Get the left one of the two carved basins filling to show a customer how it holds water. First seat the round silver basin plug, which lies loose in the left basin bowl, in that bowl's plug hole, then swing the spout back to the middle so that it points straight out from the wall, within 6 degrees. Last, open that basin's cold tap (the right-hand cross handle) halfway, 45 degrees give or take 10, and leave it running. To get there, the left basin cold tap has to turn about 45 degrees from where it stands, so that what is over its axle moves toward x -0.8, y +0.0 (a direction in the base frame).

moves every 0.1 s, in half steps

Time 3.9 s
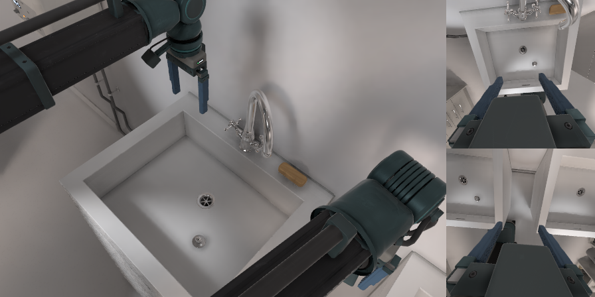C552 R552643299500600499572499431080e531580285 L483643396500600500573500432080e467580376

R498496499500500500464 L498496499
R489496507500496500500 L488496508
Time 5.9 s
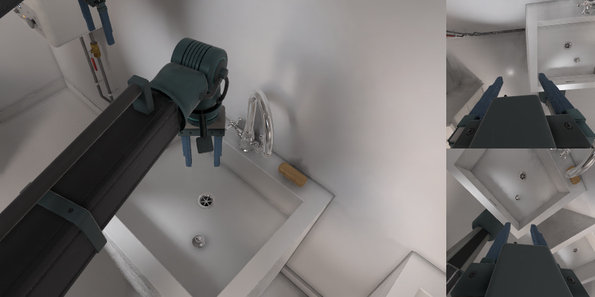C552 R492643352500600500600500504044e482580328 L417643459500600500573500432080e412580432

R452496538500482500500 L448494547
R471496522500488500500 L469494529
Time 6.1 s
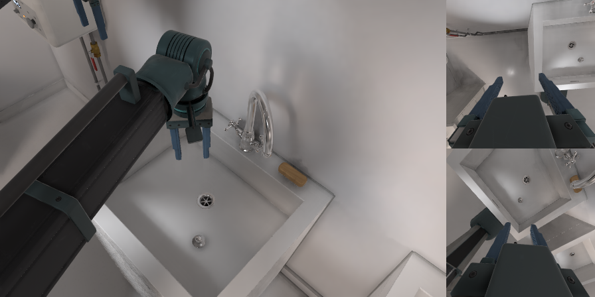C552 R488643356500600499600500510044e478580332 L412643464500600500573500432080e407580438

R486496510 L485494512
L494494502
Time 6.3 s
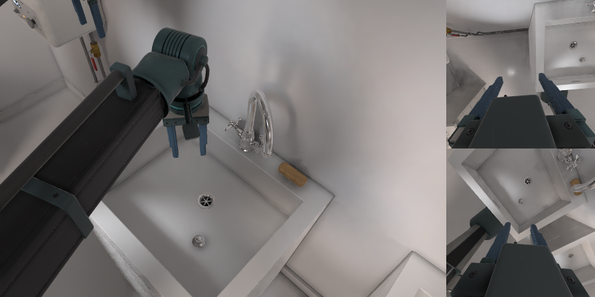C552 R487643357501600500599500511044e476580333 L411643465500600500573500432080e405580440

hold
hold
R499496498
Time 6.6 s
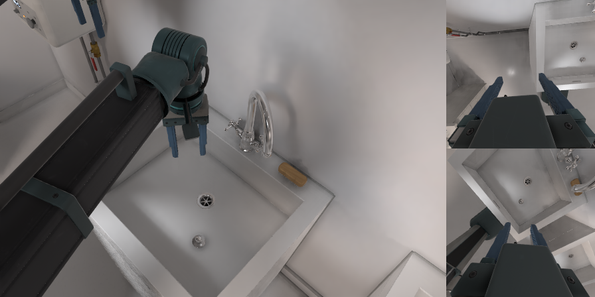C552 R487643357500600500599500511044e476580334 L410643465500600500573500432080e405580440

hold
hold
R501500496 L501498496
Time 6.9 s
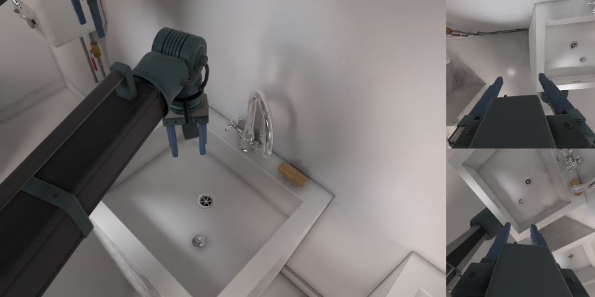C552 R487643357500600500599500511044e476580334 L410643465500600500573500432080e405580440

R501506496e502510501 L499504496e500510500
R501514496e502518501 L499512498e501518502
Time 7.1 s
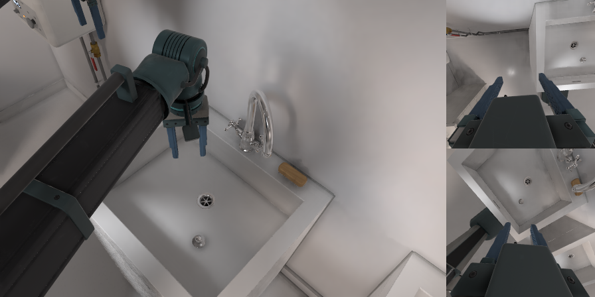C552 R487644357500600500599500511044e476581334 L410644465500600500573500432080e405581440

R499520498e502524501 L499520498e501524502
R499528498e502532501 L501526498e500532500
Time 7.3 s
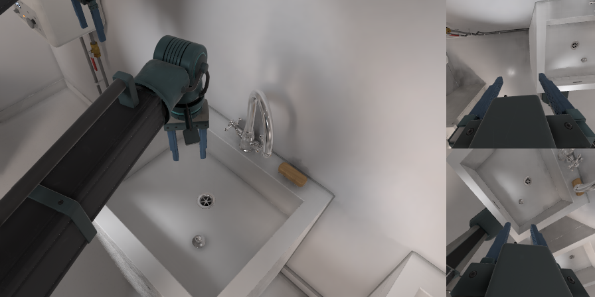C552 R487647357500600500599500511044e476583334 L410647465500600500573500432080e405583440

R499534498e502538501 L501532496e500538500
R499540496e502542501 L501538496e500542500
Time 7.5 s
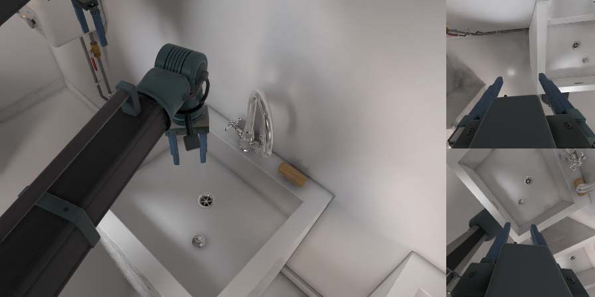C552 R487651357500600500599500511044e476587334 L410651465500600500573500432080e405587440

R499546496e502544501 L499544496e500544500
R501552496e502546501 L499550498e501546502
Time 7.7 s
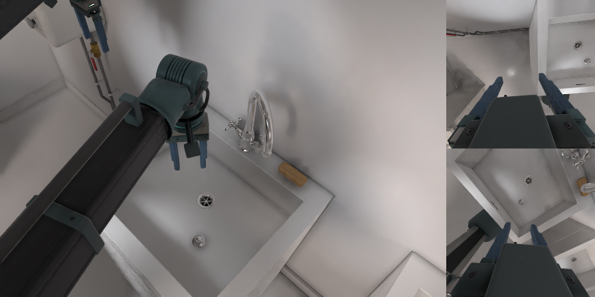C552 R487656357500600500599500511044e476592334 L410656465500600500573500432080e405592440

R501556498e502546501 L499554498e501546502
R501554498e502546501 L499554496e500546500
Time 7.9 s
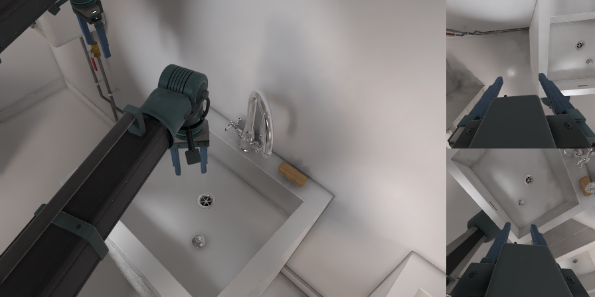C552 R487661357500600500599500511044e476597334 L410661465500600500573500432080e405597440

R499554498e502546501 L501554496e500546500
R499556496e502546499 L501554498e500546500
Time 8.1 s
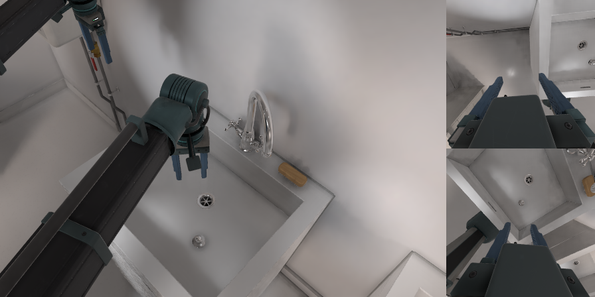C552 R487666357500600500599500511044e476602334 L410666465500600500573500432080e405602440

R499554496e502546499 L501554498e501546502
R499554496e502546501 L499552496e500546500
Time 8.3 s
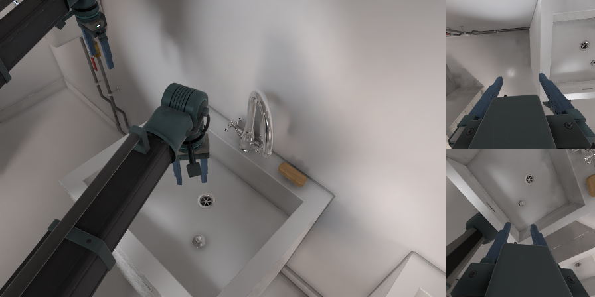C552 R487671357500600500599500511044e476607334 L410671465500600500573500432080e405607440

R499556498e502546501 L499556496e500546500
R499556498e502546501 L499556498e501546502
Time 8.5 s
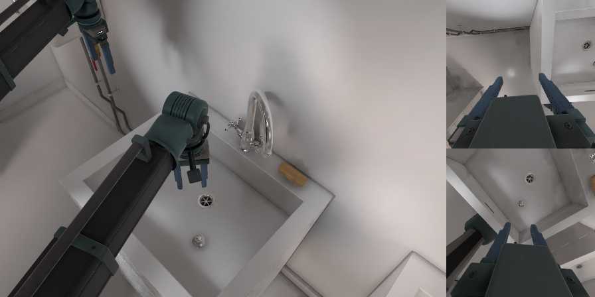C552 R487676357500600500599500511044e476612334 L410676465500600500573500432080e405612440

R501556498e502546501 L499556498e501546502
R501558496e502546501 L499556498e500546500
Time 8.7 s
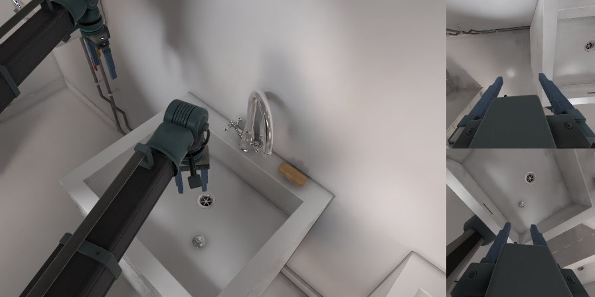C552 R487681357500600500599500511044e476617334 L410681465500600500573500432080e405617440

R501554496e502546501 L501552496e500546500
R499554498e502546501 L501554496e500546500
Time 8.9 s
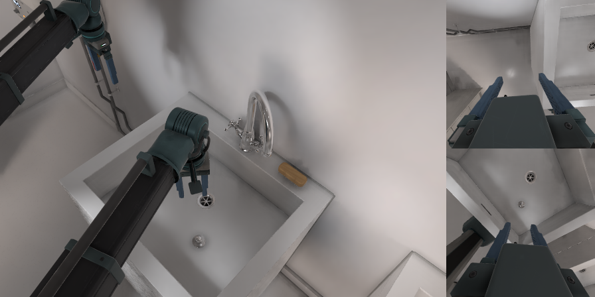C552 R487686357500600500599500511044e476622334 L410686465500600500573500432080e405622440

R499556498e502546501 L501554498e500546500
R499556498e502546501 L499556498e501546502
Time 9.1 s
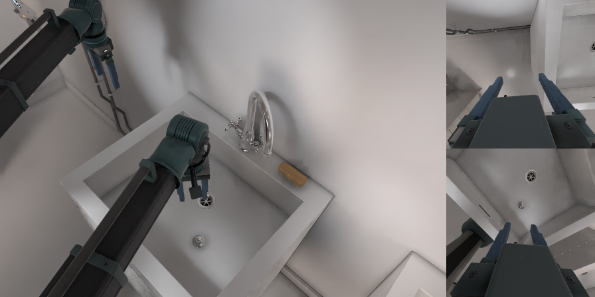C552 R487691357500600500599500511044e476627334 L410691465500600500573500432080e405627440

R499558496e502546501 L499556498e500546500
R499554498e502546501 L499552496e500546500
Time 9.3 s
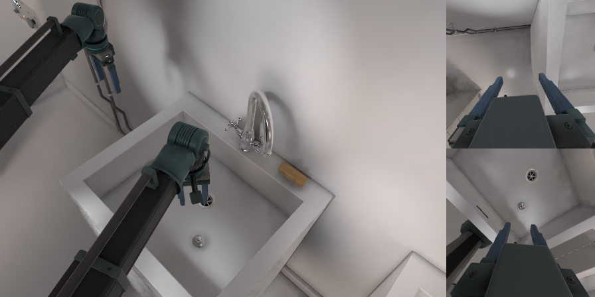C552 R487696357500600500599500511044e476632334 L410696465500600500573500432080e405632440

R499554498e502546501 L499554498e500546500
R499556498e502546501 L499554498e500546500
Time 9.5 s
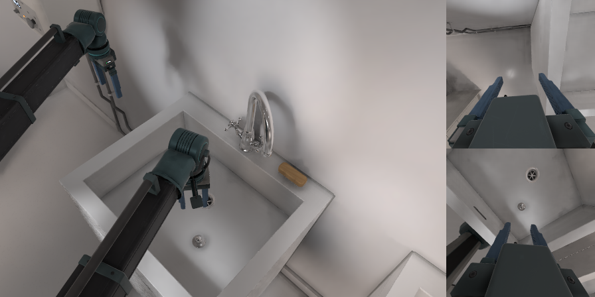C552 R487701357500600500599500511044e476637334 L410701465500600500573500432080e405637440

R501556496e502546499 L501554498e500546500
R501554498e502546499 L501554496e500546500
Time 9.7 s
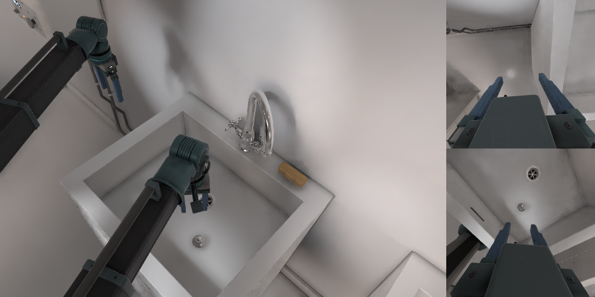C552 R487706357500600500599500511044e476642334 L410706465500600500573500432080e405642440

R501554498e502546501 L501554498e500546500
R499556498e502546501 L499556498e500546500
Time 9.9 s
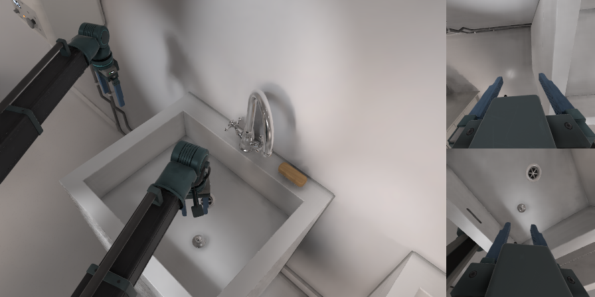C552 R487711357500600500599500511044e476647334 L410711465500600500573500432080e405647440

R499554496e502546499 L499554498e500546500
R499556498e502546499 L499554496e500546500
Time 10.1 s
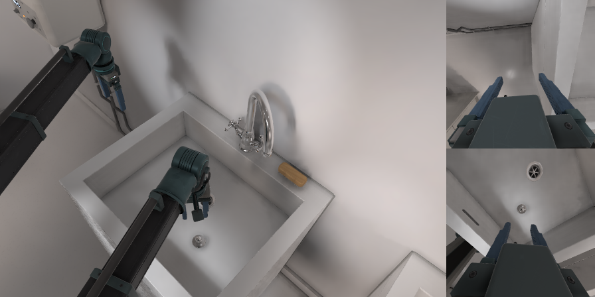C552 R487716357500600500599500511044e476652334 L410716465500600500573500432080e405652440

R499556498e502546501 L499554498e500546500
R499554498e502546501 L499554498e500546500
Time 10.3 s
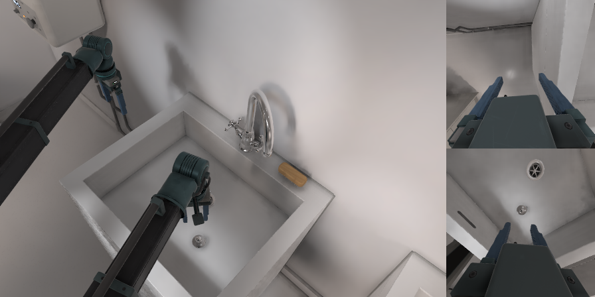C552 R487721357500600500599500511044e476657334 L410721465500600500573500432080e405657440

R499556498e502546499 L501554498e500546500
R499556498e502546501 L501554498e500546500
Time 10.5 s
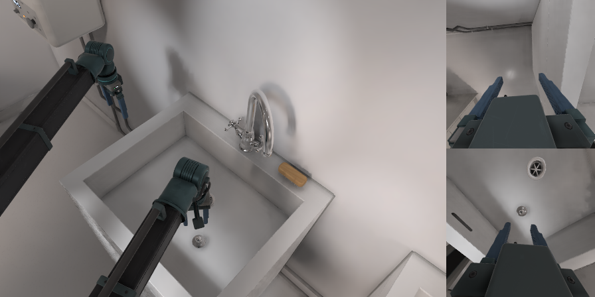C552 R487726357500600500599500511044e476662334 L410726465500600500573500432080e405662440

R499556498e502546499 L501554498e500546500
R499556498e502546499 L499554498e500546500
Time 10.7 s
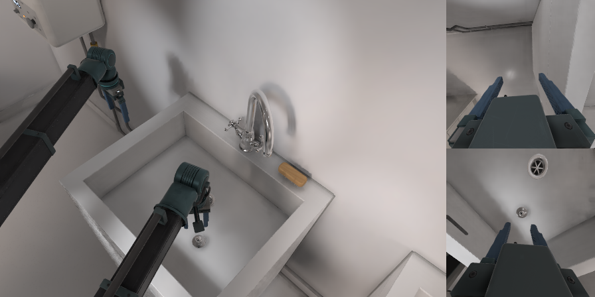C552 R487731357500600500599500511044e476667334 L410731465500600500573500432080e405667440

R501554498e502546499 L499552498e500546500
R501548498e502546499 L499548498e500546500
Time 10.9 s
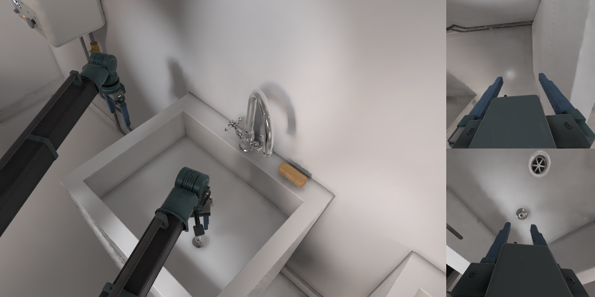C552 R487736357500600500599500511044e476672334 L410736465500600500573500432080e405672440

R501540496e502544499 L499540498e500544500
R499530496e502534499 L499528498e500534500
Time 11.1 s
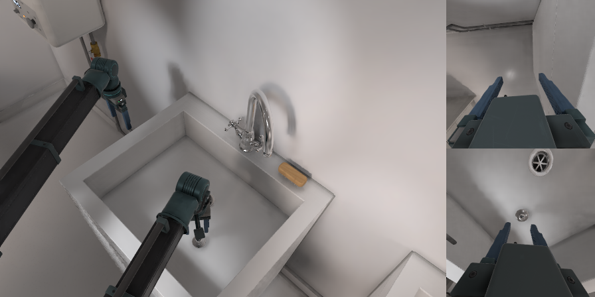C552 R487741357500600500599500511044e476677334 L410741465500600500573500432080e405677440

R499518498e502522501 L499516496e500522500
R499508498e502512501 L499506496e500512500
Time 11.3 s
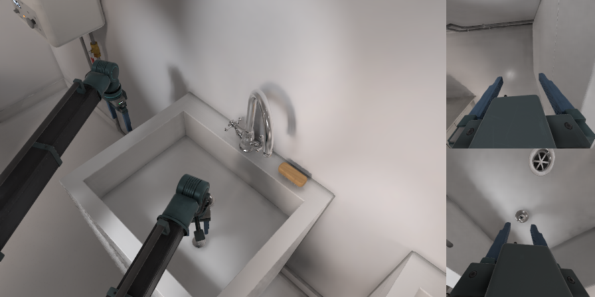C552 R487743357500600500599500511044e476679334 L410743465500600500573500432080e405679440

R499502498 L501500498
hold
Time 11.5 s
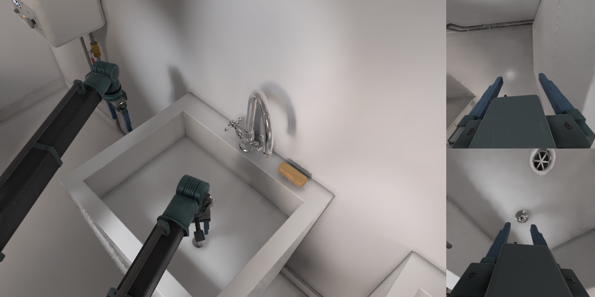C552 R487743357500600500599500511044e476680334 L410743465500600500573500432080e405680440

hold
hold
R499500498 L499498498
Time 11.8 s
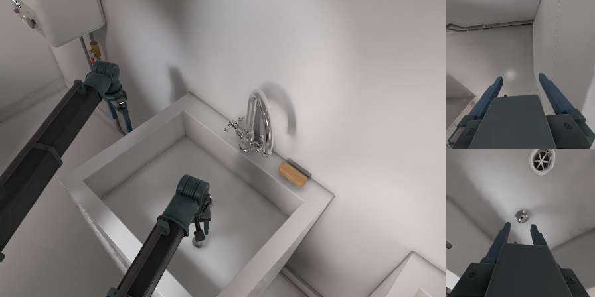C552 R487743357500600500599500511044e476680334 L411743465500600500573500432080e405680440

R499510498e502514501 L499510498e500514500
R499528498e502530501 L499526498e500530500
